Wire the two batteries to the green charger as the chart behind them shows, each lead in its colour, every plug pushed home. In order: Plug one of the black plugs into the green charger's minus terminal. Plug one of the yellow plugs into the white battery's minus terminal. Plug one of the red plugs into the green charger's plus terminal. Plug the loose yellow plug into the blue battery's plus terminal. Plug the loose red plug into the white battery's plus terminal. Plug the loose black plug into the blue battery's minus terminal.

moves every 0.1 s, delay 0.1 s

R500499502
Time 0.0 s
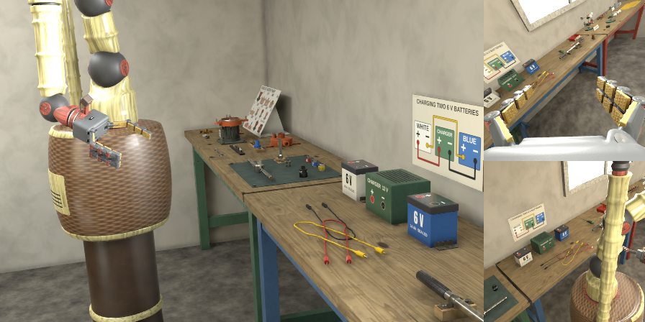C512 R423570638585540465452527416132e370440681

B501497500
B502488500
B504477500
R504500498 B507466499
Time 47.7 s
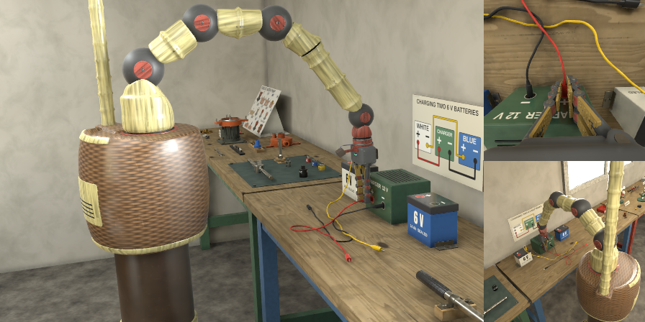C512 R597640727504600501476500597011e524494718

R500499500500500500500
R499499500499500500500
hold
hold
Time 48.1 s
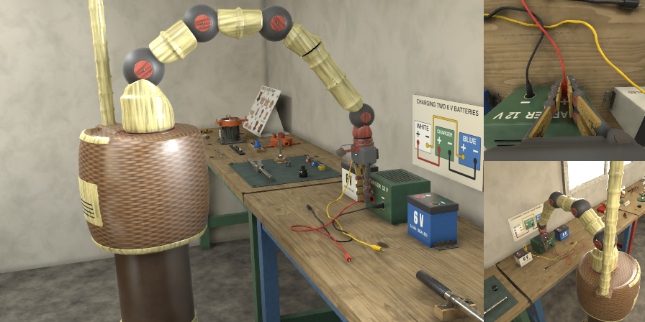C512 R597640727504600500476501597011e524493718

hold
hold
R498499500
R497499500
hold
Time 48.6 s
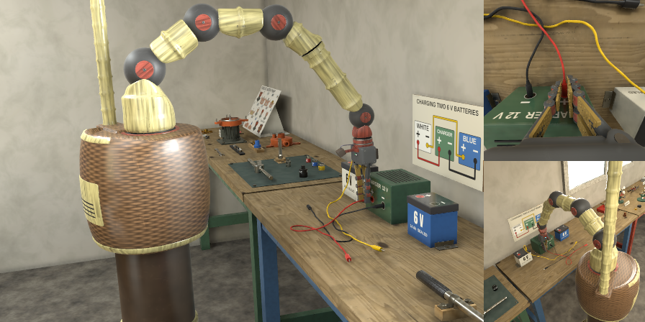C512 R597640727504600500475501597011e524493718

hold
hold
R497499500500500500520
hold
hold
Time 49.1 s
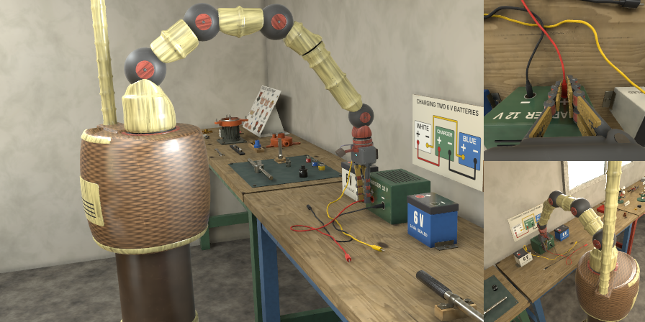C512 R597640727504600501476501597011e524492718

hold
hold
hold
hold
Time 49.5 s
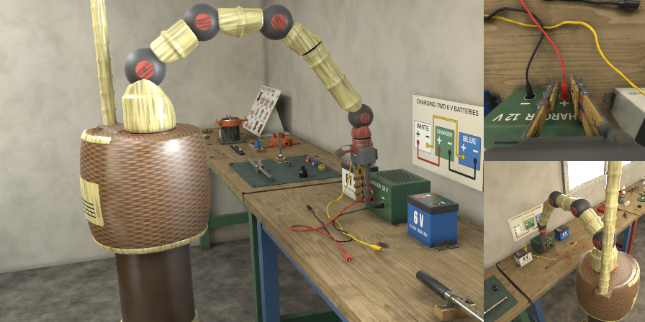C512 R596640727504600501476501597031e524492718

hold
R498496500
R497493500
R496487499500501500500
R493480499500503500500
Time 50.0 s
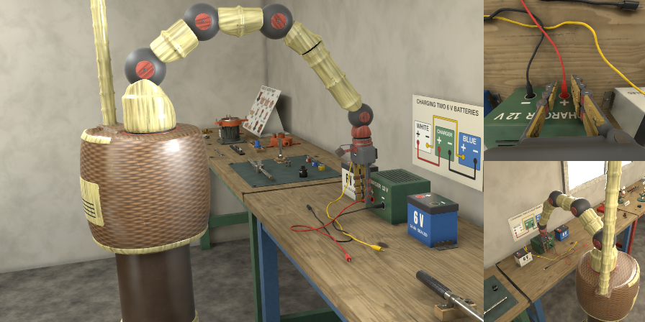C512 R596639727504600501476501597031e523490717

R491471497500505500500
R489464494500509500500
R490461489500512500500
R490462482500515501500
